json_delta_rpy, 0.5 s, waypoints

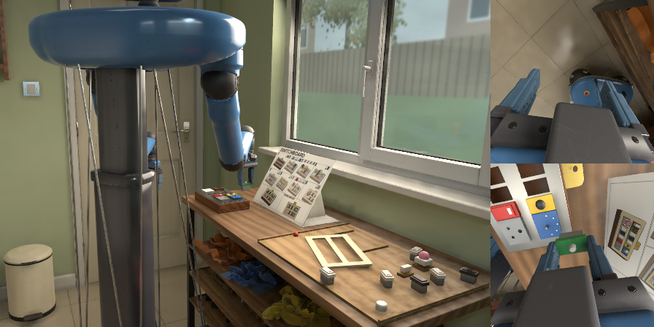R 623 -108 121, 3 -1 -100, 78 -63 3, 44. L 535 350 76, 0 0 -100, 0 -100 0, 94. Base. Camera -1073 -730 548, 92 34 -18, 35 -94 2

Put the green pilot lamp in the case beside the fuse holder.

{"right": {"position": {"x": 13.8, "y": 88.2, "z": 0.1}, "rotation": {"roll": -0.2, "pitch": 1.5, "yaw": 0.0}, "grip": 0.37}, "left": {"position": {"x": -0.2, "y": 0.0, "z": 0.1}}, "base": {"forward": -0.1, "left": -0.2, "turn_left": 0.0}}
